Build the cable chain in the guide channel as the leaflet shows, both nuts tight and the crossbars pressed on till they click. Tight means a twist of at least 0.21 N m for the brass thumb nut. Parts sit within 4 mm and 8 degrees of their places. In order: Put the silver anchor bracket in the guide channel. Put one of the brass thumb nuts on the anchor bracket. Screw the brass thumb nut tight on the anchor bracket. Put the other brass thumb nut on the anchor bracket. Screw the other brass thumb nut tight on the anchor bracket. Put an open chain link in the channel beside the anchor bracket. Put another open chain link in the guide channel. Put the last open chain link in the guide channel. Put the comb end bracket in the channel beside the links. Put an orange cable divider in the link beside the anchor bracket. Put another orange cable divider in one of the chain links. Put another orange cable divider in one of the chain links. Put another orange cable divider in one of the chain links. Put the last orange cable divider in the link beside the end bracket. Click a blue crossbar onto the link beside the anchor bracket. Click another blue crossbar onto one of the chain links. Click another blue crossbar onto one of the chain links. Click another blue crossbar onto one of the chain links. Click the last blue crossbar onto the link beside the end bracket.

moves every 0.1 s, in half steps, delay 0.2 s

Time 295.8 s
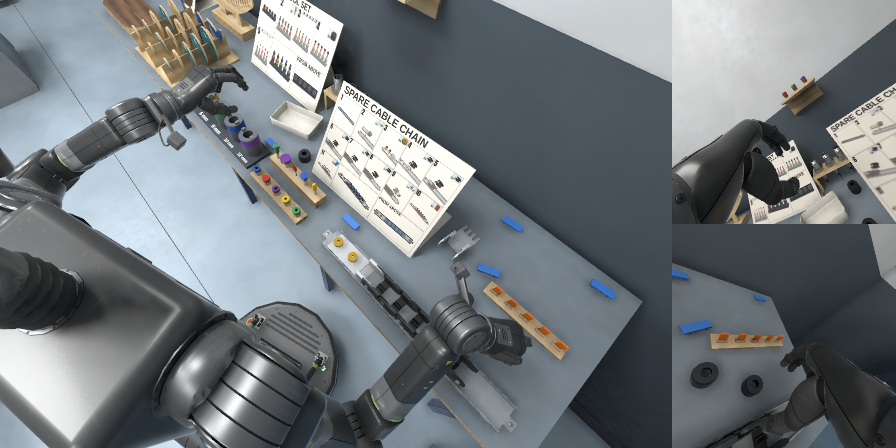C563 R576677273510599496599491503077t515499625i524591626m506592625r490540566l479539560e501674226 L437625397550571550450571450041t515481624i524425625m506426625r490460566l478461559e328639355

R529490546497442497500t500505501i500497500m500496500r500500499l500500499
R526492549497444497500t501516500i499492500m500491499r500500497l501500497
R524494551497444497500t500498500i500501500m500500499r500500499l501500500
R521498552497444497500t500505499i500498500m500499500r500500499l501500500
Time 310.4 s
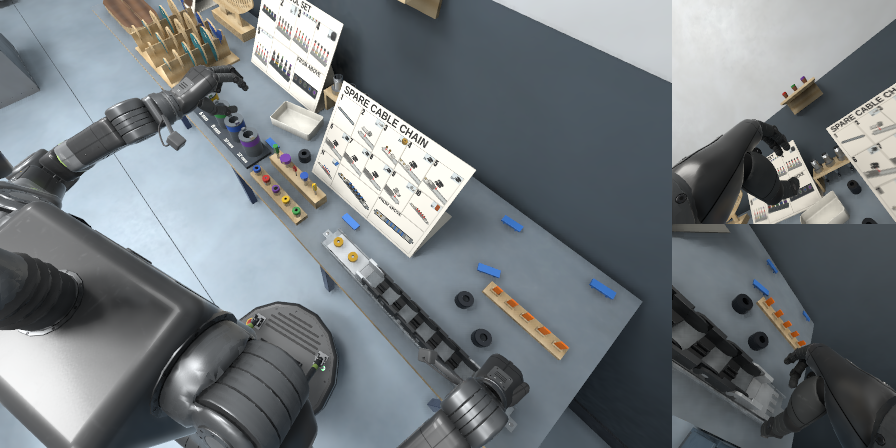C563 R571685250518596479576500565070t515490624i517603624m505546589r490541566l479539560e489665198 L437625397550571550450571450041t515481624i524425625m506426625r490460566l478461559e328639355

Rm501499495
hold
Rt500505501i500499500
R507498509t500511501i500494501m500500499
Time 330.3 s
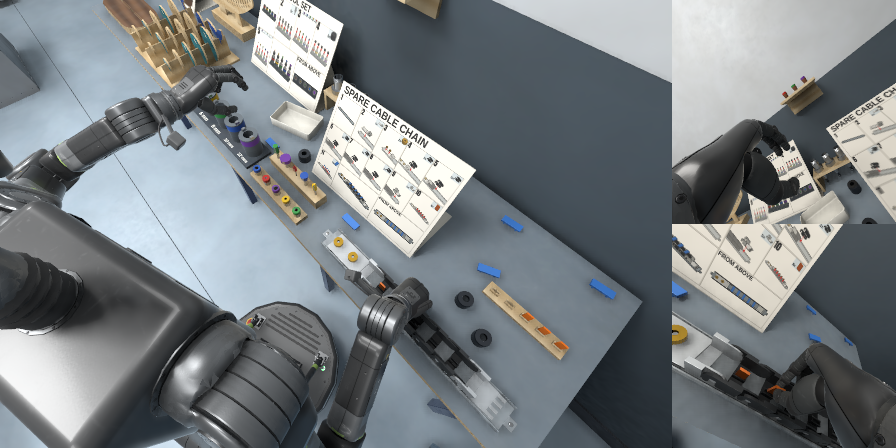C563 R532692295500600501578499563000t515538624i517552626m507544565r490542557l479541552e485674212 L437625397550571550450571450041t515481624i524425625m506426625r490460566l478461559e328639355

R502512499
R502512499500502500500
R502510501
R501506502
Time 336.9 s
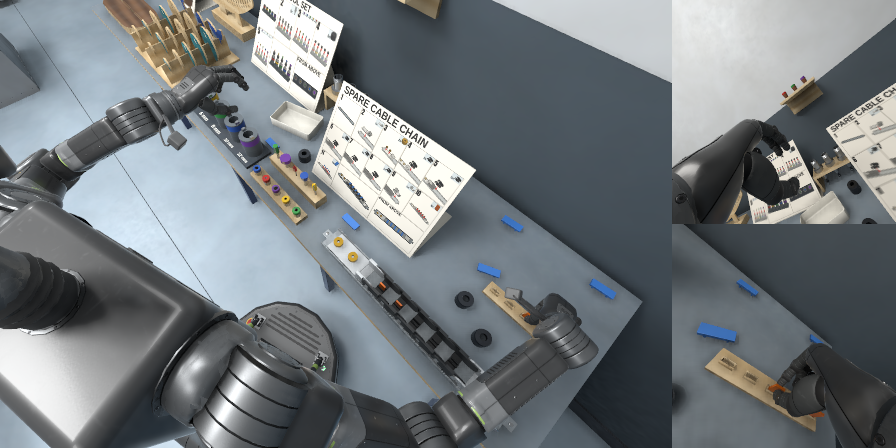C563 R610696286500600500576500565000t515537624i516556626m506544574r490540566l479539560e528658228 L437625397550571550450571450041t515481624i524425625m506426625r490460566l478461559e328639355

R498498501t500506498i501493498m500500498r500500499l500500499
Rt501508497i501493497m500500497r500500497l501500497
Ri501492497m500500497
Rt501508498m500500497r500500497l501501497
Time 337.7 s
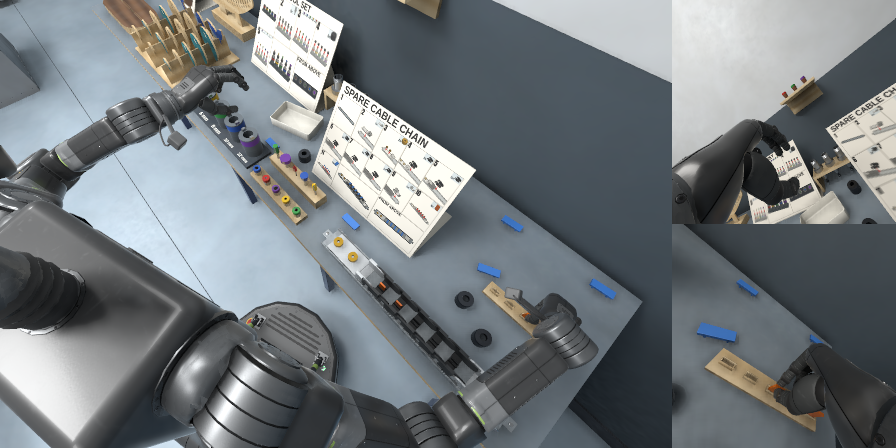C563 R610696286500600500576500565000t515539624i516553626m506544569r491540561l479539555e528658228 L437625397550571550450571450041t515481624i524425625m506426625r490460566l478461559e328639355

R498478499m500500497r499501498l500501498
R486462495
R471454491
R444452484m500501499r500502499l500501499
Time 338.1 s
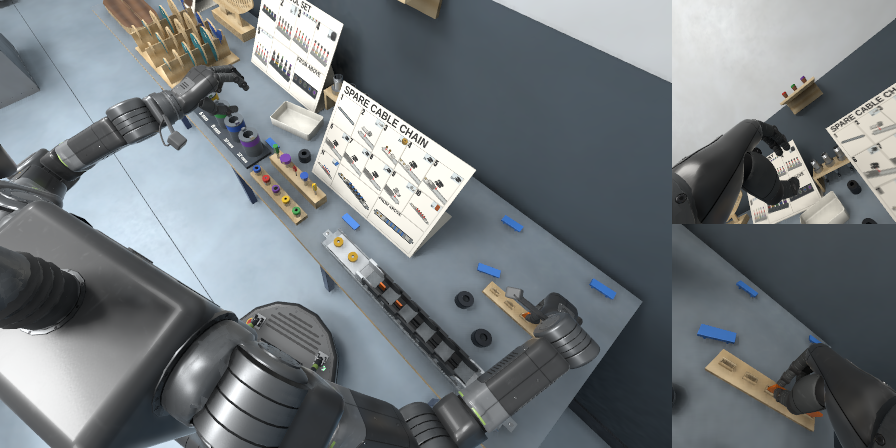C563 R610694286500600500576500565000t515539624i516553626m506544566r490540559l479540553e529657227 L437625397550571550450571450041t515481624i524425625m506426625r490460566l478461559e328639355

R418456475501500498500
R400462469
R394470469
R393478473500498500500e431526459
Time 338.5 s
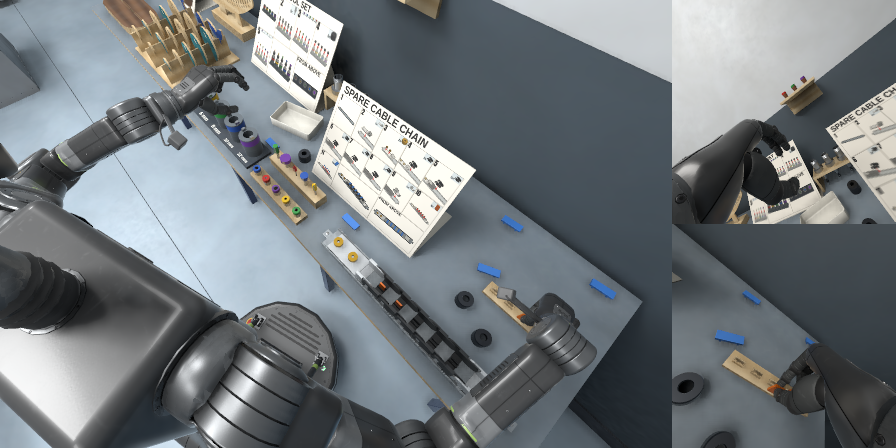C563 R597684282502600501576498564000t515539624i516553626m506545564r490542557l478541552e520660216 L437625398550571550450571450041t515481624i524425625m506426625r490460566l478461559e328639355

R393484480
R392492490
R391500505
R391506518499500504500
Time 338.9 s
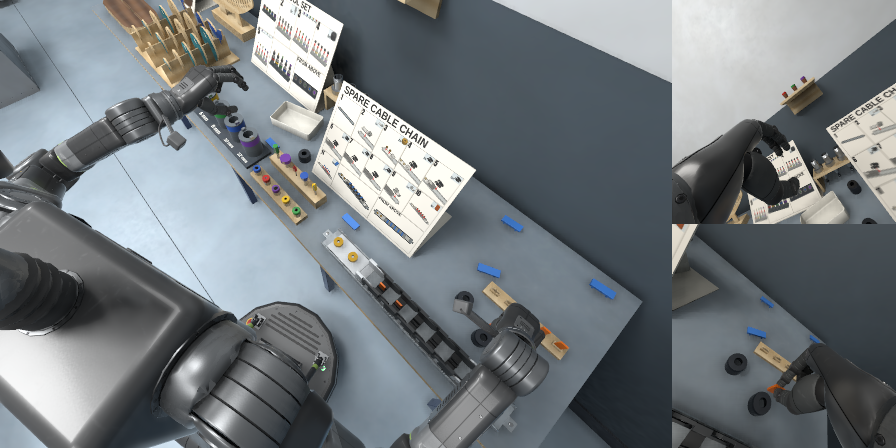C563 R575680277503600502576497565000t515539624i516553626m506545564r490542557l478541552e505665208 L437625397550571550450571450041t515481624i524425625m506426625r490460566l478461559e328639355

R393510525499498504500
R398516530497498505500
R412524528
R441534520
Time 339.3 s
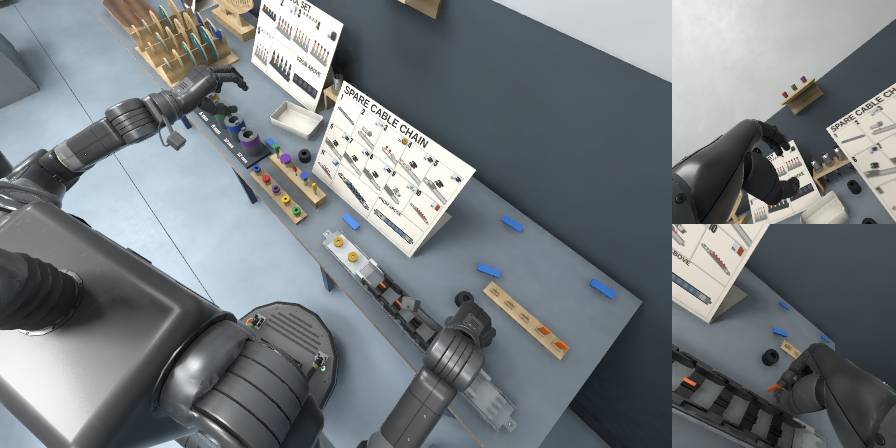C563 R552681280501600501576498565000t515539624i516553626m506545564r490542557l478541552e493669206 L437625397550571550450571450041t515481624i524425625m506426625r490460566l478461559e328639355

R475542509
R497538503
R502526499
R502514499
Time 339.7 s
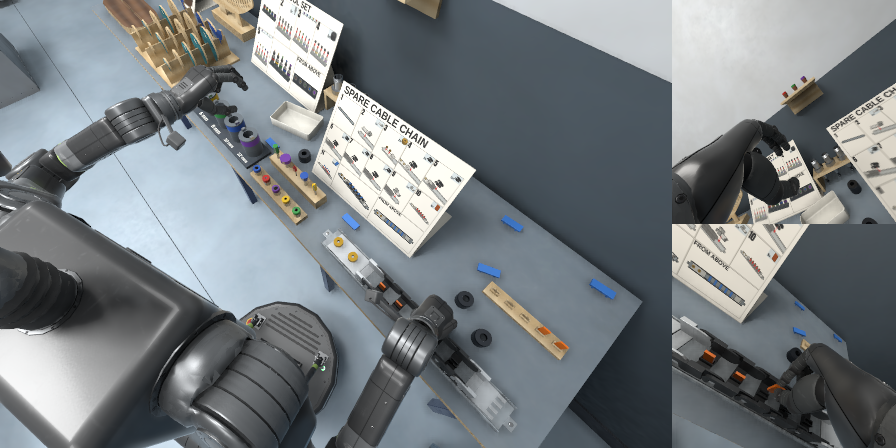C563 R542689283500600500576500565000t515539624i516553626m506545564r490542557l478541552e485671206 L437625397550571550450571450041t515481624i524425625m506426625r490460566l478461559e328639355

hold
R501500502
hold
hold
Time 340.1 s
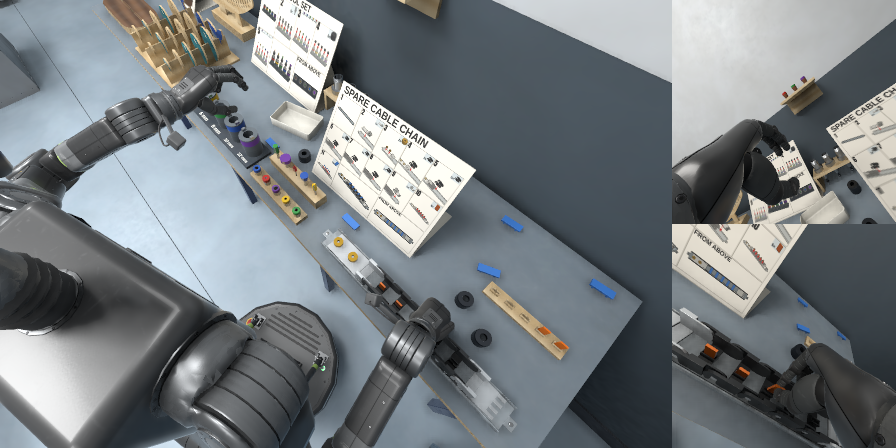C563 R542691283500600500576500566000t515539624i516553626m506545564r490542557l478541552e484671206 L437625397550571550450571450041t515481624i524425625m506426625r490460566l478461559e328639355

hold
hold
R502500501
R505500503
hold
R502500501
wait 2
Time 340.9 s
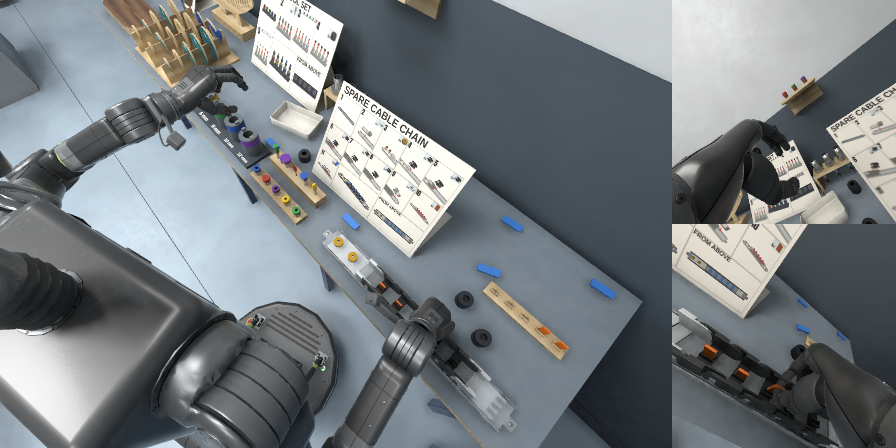C563 R542692283500600500575500566000t515539624i516553626m506545564r490542557l478541552e484671206 L437625397550571550450571450041t515481624i524425625m506426625r490460566l478461559e328639355

hold
R501504502500504500500
R501508502498506501500
R501510502
R502510501500502500500
R502512501500502500500
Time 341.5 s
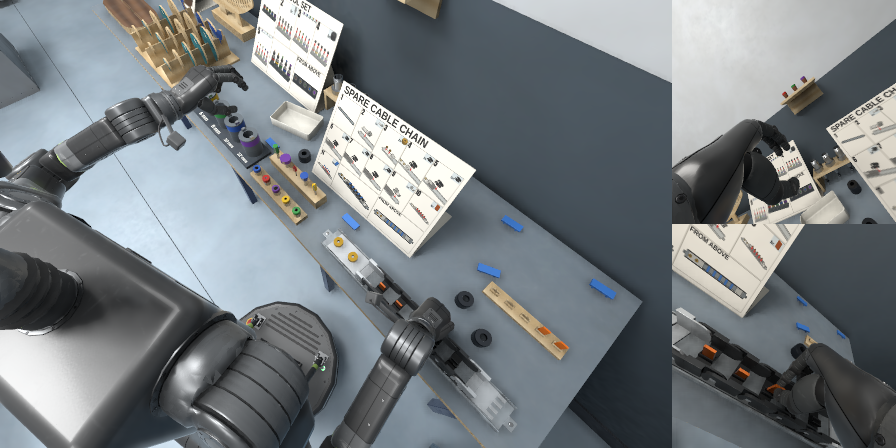C563 R542693284500600500577500564000t515539624i516553626m506545564r490542557l478541552e483671207 L437625397550571550450571450041t515481624i524425625m506426625r490460566l478461559e328639355

R502512499
R501510502
R501506502
hold
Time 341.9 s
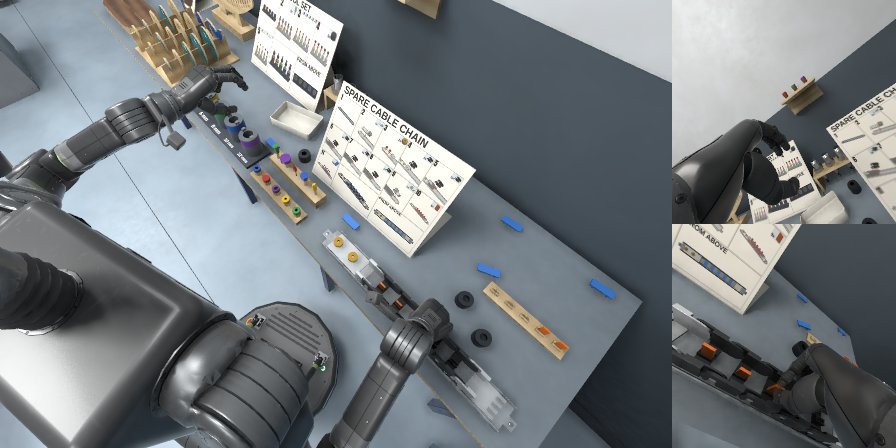C563 R542695283500600499578500563000t515539624i516553626m506545564r490542557l478541552e482672207 L437625397550571550450571450041t515481624i524425625m506426625r490460566l478461559e328639355

hold
Rt501506498i501494498
Rt500502499i500498499
Rt500499500i500501500
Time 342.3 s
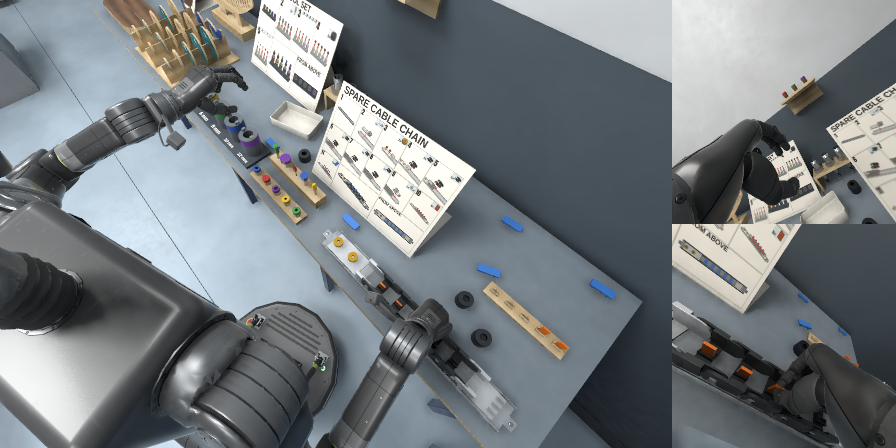C563 R542696284500600500578500563000t515538624i516554626m506545564r490542557l478541552e482672207 L437625397550571550450571450041t515481624i524425625m506426625r490460566l478461559e328639355

Rt500499500i500501500
Rt500498500i500502500
Rt500497500i500502500
Rt500497500i499503500
Rt500499500i499504500m500499503r500500502l500499502
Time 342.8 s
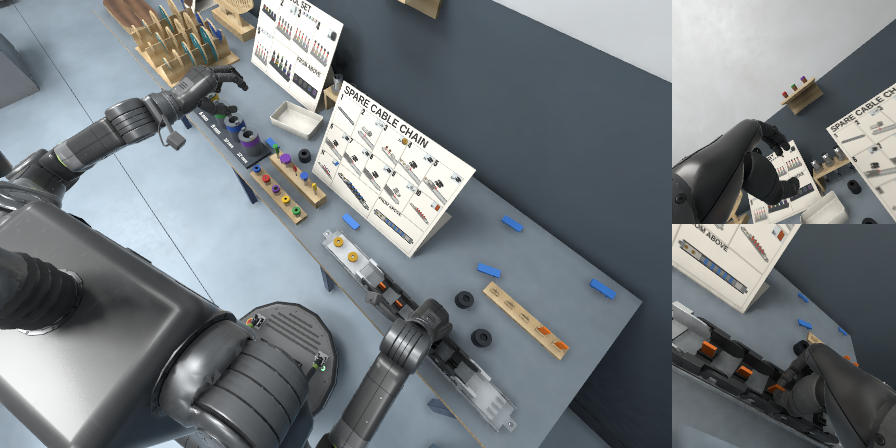C563 R542696284500600500578500563000t515536624i516556626m506545564r490542557l478541552e482672207 L437625397550571550450571450041t515481624i524425625m506426625r490460566l478461559e328639355

Rt500499500m500499505l500499504
Rm500499503
Ri499504500m500500502r500500502
R500490500i499505501
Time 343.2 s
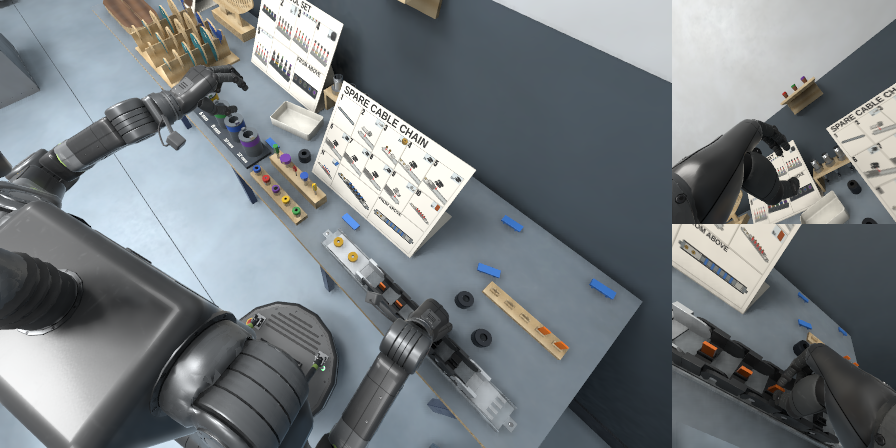C563 R542696284500600500578500563000t515536624i516556625m506544568r490542559l478540555e482672207 L437625397550571550450571450041t515481624i524425625m506426625r490460566l478461559e328639355

R502478501t500498501r500499501
R508460506
R520450511i500499500m500500502r500500502l501500501
R548454518501500498500m500499503r500500502l501499503
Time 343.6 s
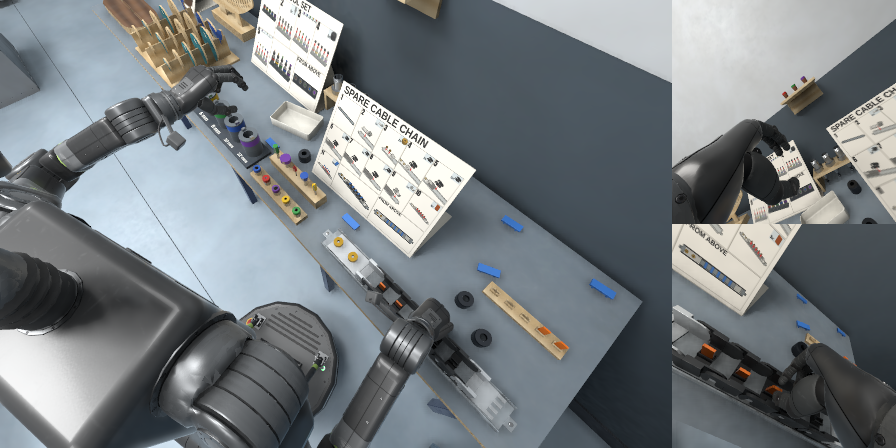C563 R543691284500600500578500563003t515534625i515561626m506544569r490542561l478540556e485672208 L437625397550571550450571450041t515481624i524425625m506426625r490460566l478461559e328639355

R576464527503498497500m500499503r500500502
R594480524503498497500m500500502r500500502
R600492516503500497500m500501502r500500502l500500501
R605500506503500497500l500500501
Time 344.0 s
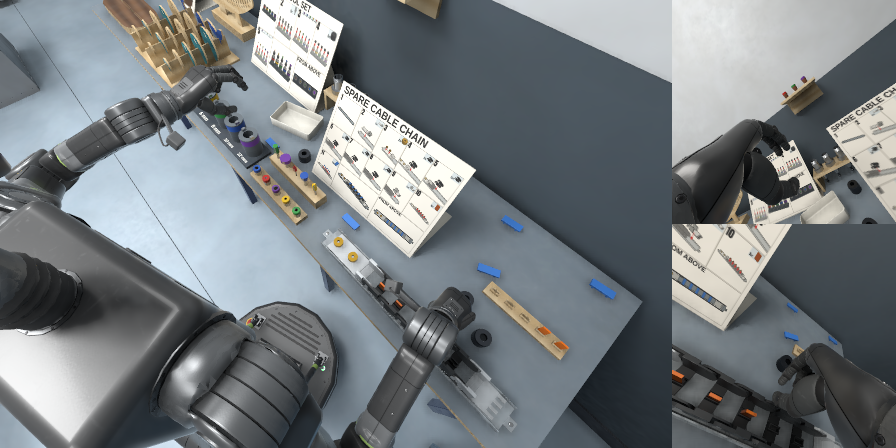C563 R556684288502600501577498564002t515534625i516559626m506543573r490542563l479539558e499671214 L437625397550571550450571450041t515481624i524425625m506426625r490460566l478461559e328639355

R603504499m500500501r500499501
R603506490499498498500r500499501
R603508484
R602508480r500499501
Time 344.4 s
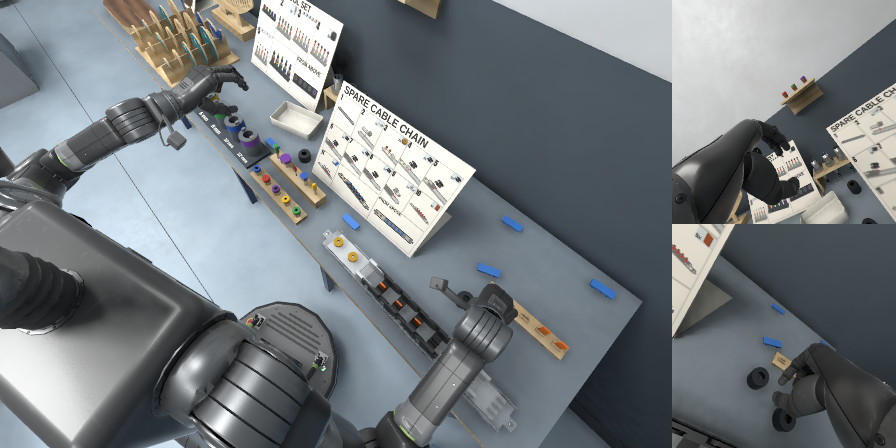C563 R578685288502600502577497564002t515534625i516559626m506544574r490541565l479539559e511667218 L437625397550571550450571450041t515481624i524425625m506426625r490460566l478461559e328639355

R600508479500500500500
R599508475499500502500
R596508474
R590504473498498501500
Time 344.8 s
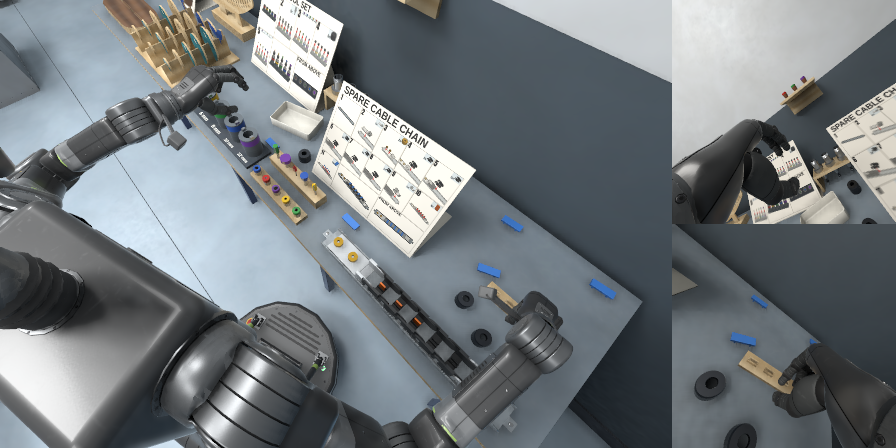C563 R600687284501600502576498565002t515534625i516559626m506544574r490540566l479539559e523660221 L437625397550571550450571450041t515481624i524425625m506426625r490460566l478461559e328639355

R579502476498498501500
R555502483
R533500491498500499500
R513498496
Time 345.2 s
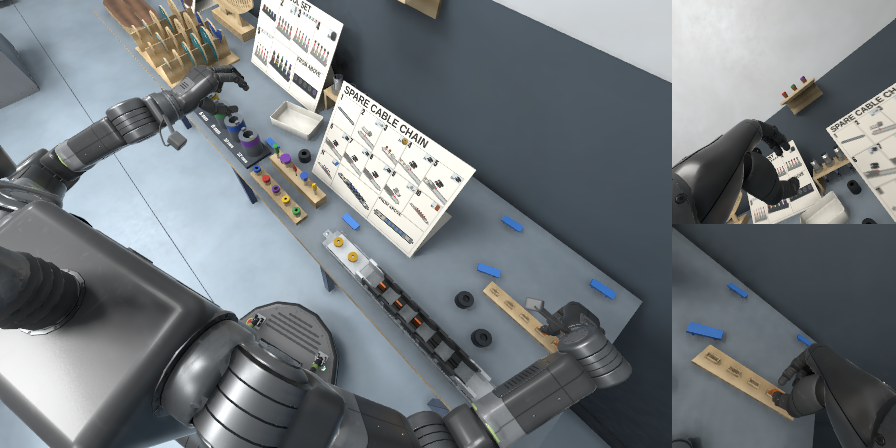C563 R616688279500600501576500565002t515534625i516559626m506544574r490540566l479539559e532653225 L437625397550571550450571450041t515481624i524425625m506426625r490460566l478461559e328639355

hold
hold
hold
hold
hold
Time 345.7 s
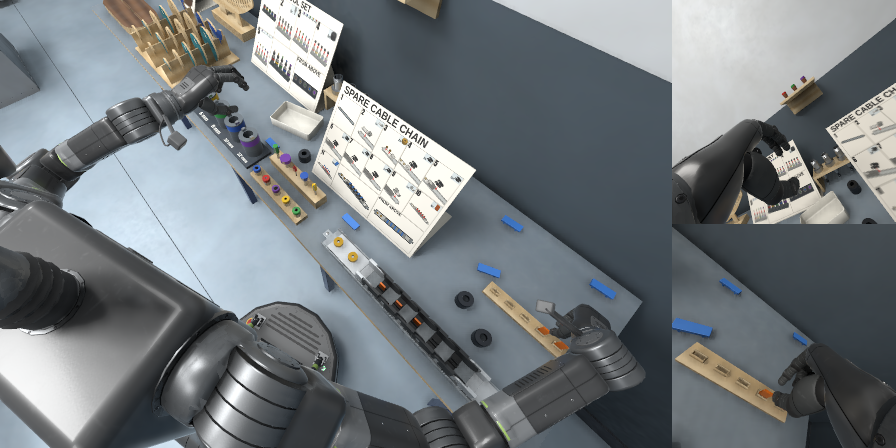C563 R618688278500600500576500565002t515534625i516559626m506544574r490540566l479539559e533652226 L437625397550571550450571450041t515481624i524425625m506426625r490460566l478461559e328639355

R496498501
hold
R496498501
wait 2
R498510501t500499500i500502500
R496524499500502500500t500495500i499505500
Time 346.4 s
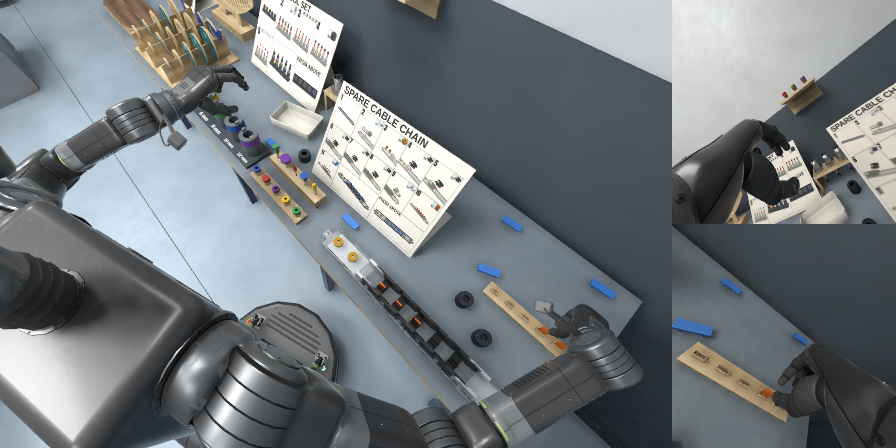C563 R618688278500600500576500565002t515534625i516559626m506544574r490540566l479539559e533652226 L437625397550571550450571450041t515481624i524425625m506426625r490460566l478461559e328639355

R496534499
R496532501500502500500
R498524501i500501500
R498514501
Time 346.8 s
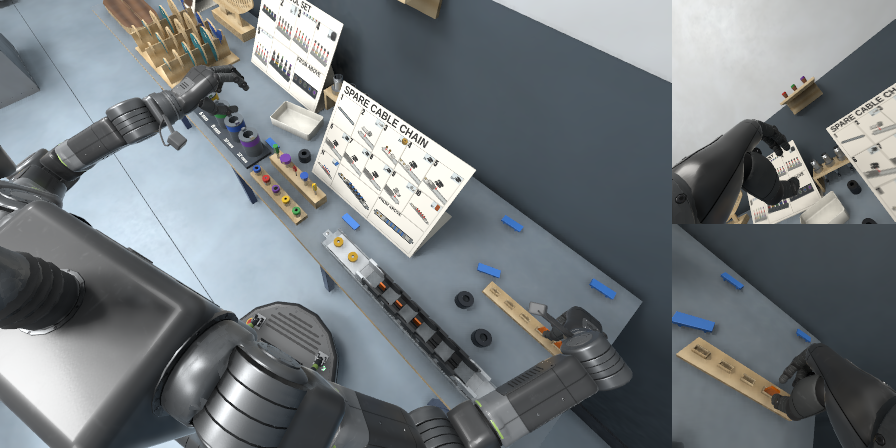C563 R617694278500600500577500564009t515529625i515564626m506544574r490540566l479539559e531654227 L437625397550571550450571450041t515481624i524425625m506426625r490460566l478461559e328639355

hold
R498500501
hold
hold
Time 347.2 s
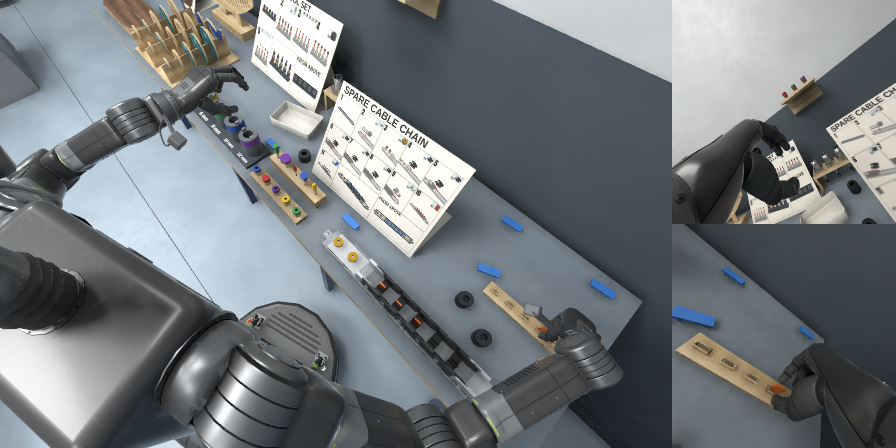C563 R617696278500600500577500564009t515529625i515564626m506544574r490540566l479539559e531655227 L437625397550571550450571450041t515481624i524425625m506426625r490460566l478461559e328639355

hold
Rt500505500i500497500
Rt500507500i500495500
Rt500507499i500494500
Rt500507499i501494500
Rt500506500i501494500
Rt500504500i501494500
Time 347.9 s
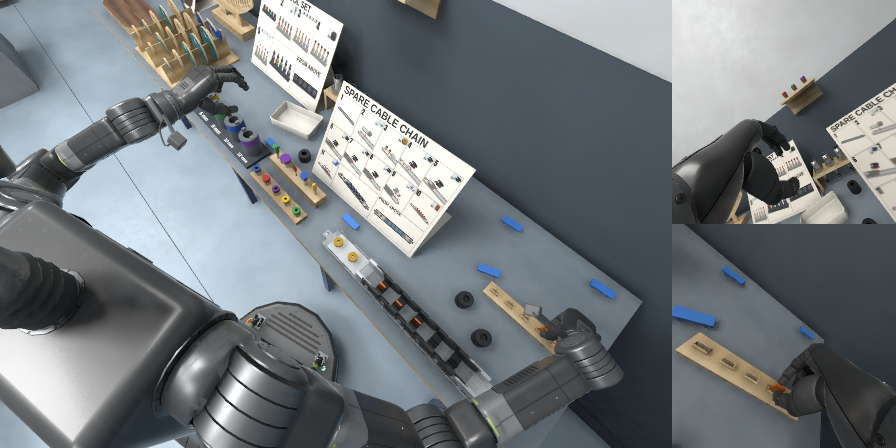C563 R617696278500600500577500564000t515537624i516557626m506544574r490540566l479539559e531655227 L437625397550571550450571450041t515481624i524425625m506426625r490460566l478461559e328639355

Rt500500499i500496500
Rt501504498i501494497m500500499r500500499l500500499
Rt501507497i501492496m500500497r500500497l501500497
Rt501509497i501495497
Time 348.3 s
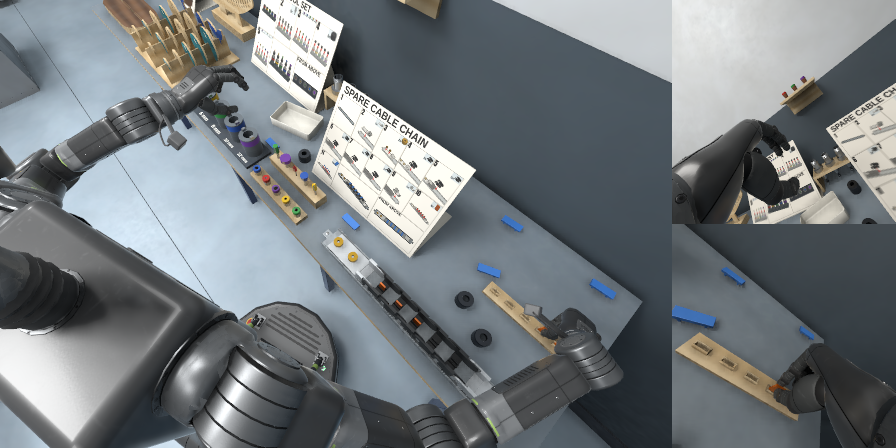C563 R617696278500600500577500564000t515537624i516553626m506544574r490540566l478539559e531655227 L437625397550571550450571450041t515481624i524425625m506426625r490460566l478461559e328639355

Rm500500497r500500497l501501497
R498496501m500500497r500500497
R498486501t501506498i501493498m500500497r500500497l500500498
R496474499m500500497r500500497l500500498
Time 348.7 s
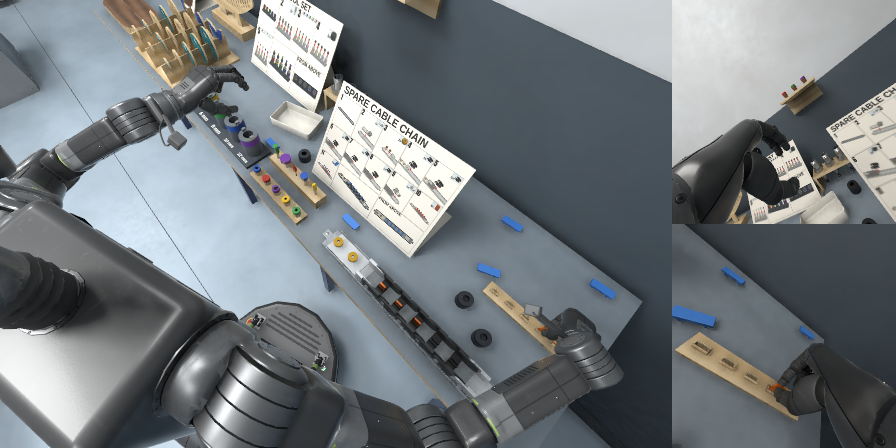C563 R617696278500600500577500564000t515540624i516554625m506544570r490540562l479540556e531655227 L437625397550571550450571450041t515481624i524425625m506426625r490460566l478461559e328639355

R484460496
R466452491m500500497r500501498l500501498
R438452480502500499500
R415458471e446528446
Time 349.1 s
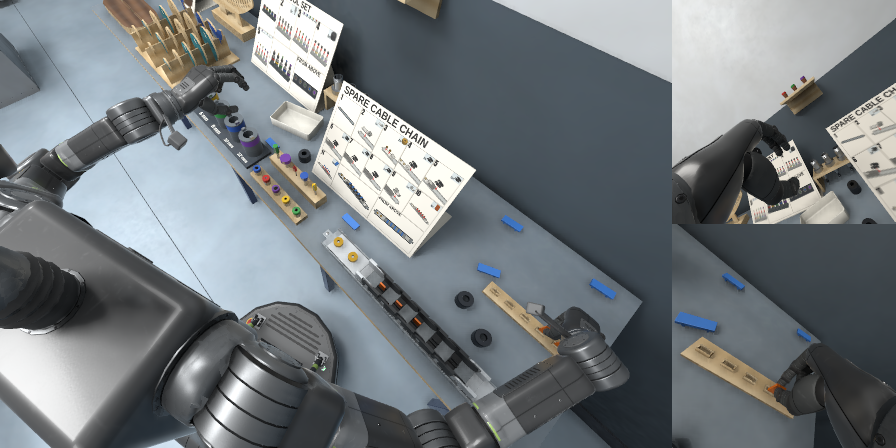C563 R614689277500600500577500564000t515540624i516554626m506544567r490540559l479540553e530654223 L437625398550571550450571450041t515481624i524425625m506426625r490460566l478461559e328639355

R401466465501500498500m500501499r499501499
R399472465
R396478468500498500500
R394484475501498502500
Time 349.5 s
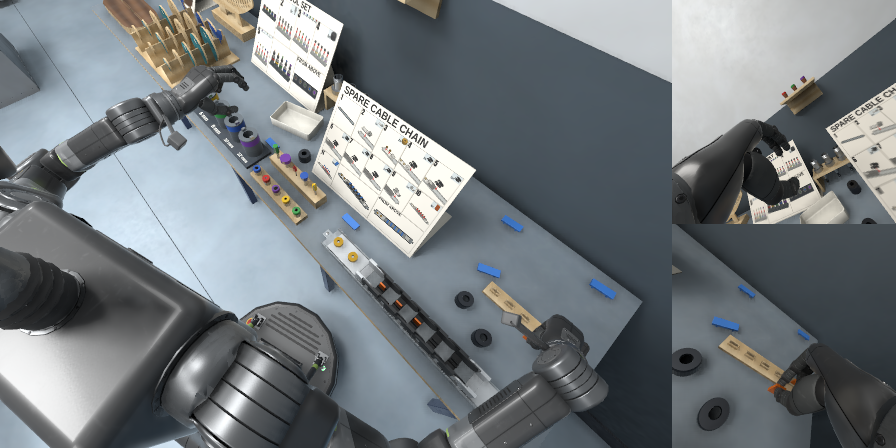C563 R596682270503600501577497564000t515539624i516554626m507545565r490541558l479541552e517660212 L437625397550571550450571450041t515481624i524425625m506426625r490460566l478461559e328639355

R394494490
R393502502
R392508515499498504500
R394512523497498505500
